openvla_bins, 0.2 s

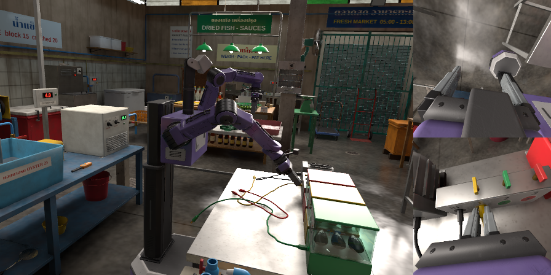R 440 216 1405, 60 80 0, -28 21 -94, 13. L 317 -181 1945, -5 97 22, -25 20 -95, 94. Base. Camera 1357, 5 -97 -22

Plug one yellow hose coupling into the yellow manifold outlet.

128 128 127 128 128 128 0 128 128 128 128 128 128 255 128 128 128
